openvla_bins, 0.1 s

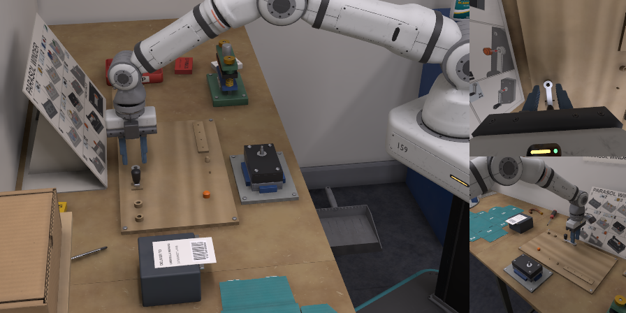R -231 3 1800, 1 84 54, 99 -8 12, 32. Base. Camera 1020, 0 -84 -54

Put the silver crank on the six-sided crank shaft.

129 133 131 128 127 127 75 128 128 128
